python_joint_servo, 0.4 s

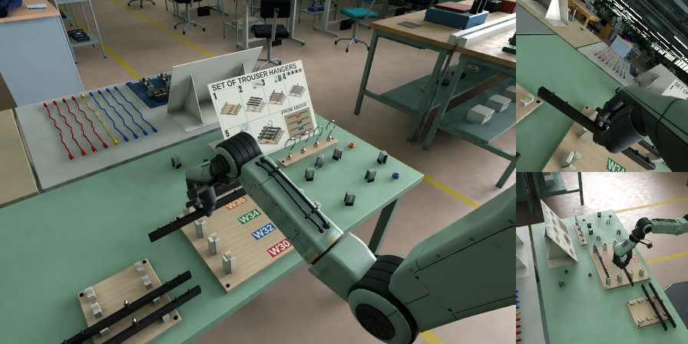R joints -44 12 98 -4 -74 7, 498 405 131, 0 1 -100, 81 59 0, 4, tips 20 43 148, 31 66 150, 9 67 150, -14 51 68. Torso joints 769. Base. Camera -66 297 709, 77 -3 -63, -2 -100 2
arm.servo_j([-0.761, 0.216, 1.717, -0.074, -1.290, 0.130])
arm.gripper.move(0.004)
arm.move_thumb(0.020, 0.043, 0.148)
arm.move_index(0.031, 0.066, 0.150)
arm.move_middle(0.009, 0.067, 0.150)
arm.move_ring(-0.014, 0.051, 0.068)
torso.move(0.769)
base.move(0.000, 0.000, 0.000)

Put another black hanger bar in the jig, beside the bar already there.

arm.servo_j([-0.537, 0.248, 1.660, 0.060, -1.268, -0.092])
arm.gripper.move(0.000)
arm.move_thumb(0.023, 0.068, 0.139)
arm.move_index(0.028, 0.053, 0.145)
arm.move_middle(0.007, 0.054, 0.144)
arm.move_ring(-0.014, 0.051, 0.067)
